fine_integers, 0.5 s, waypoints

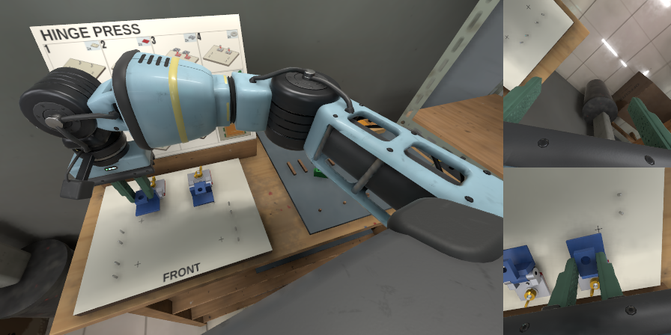R 502 86 89, 0 0 -100, 11 99 0, 23. L 399 308 241, -1 0 -100, -42 91 0, 110. Base. Head -25 48. Camera 198 -33 424, 61 -28 -74, -42 -91 0
50192,8551,8904,-1802,-31323,-67,2343,39930,30774,24140,6686,-30636,-33,11000,0,0,0,-4352,8376

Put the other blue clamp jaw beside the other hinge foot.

50233,8526,7806,-1805,-31337,-73,43,39912,30775,24148,6686,-30638,-34,11000,7,1,-1,-4348,8376
